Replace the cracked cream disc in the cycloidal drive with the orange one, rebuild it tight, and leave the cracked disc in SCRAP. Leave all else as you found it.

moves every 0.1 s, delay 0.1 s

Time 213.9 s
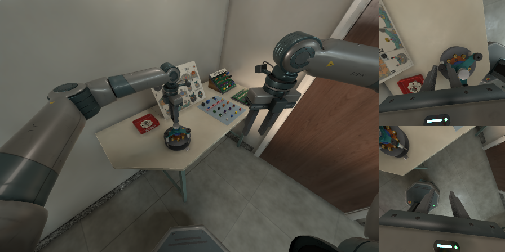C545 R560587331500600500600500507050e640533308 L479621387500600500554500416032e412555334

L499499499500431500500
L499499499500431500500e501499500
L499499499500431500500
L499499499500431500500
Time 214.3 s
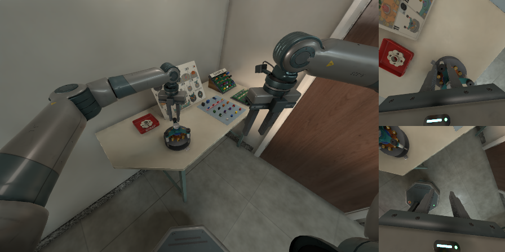C545 R560587331500600500600500507050e640533308 L480621387500600500599500486032e412556334

L499499499500431500500
L499499499500431500500e500503499
L499499499501431500500
L499499499501431500500
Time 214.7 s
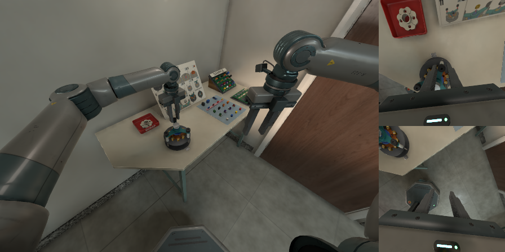C545 R560587331500600500600500507050e640533308 L480620387500600500568500573032e412556334

L499500498500431500500e501502500
L499499498500445499500
L499499499500468500500
hold
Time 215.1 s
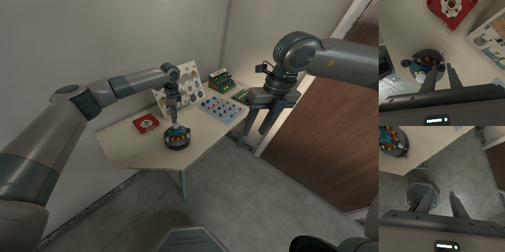C545 R560587331500600500600500507050e640533308 L480621387500600500494500600032e412556334

hold
hold
L500499499500504499468
L500499499500524499500
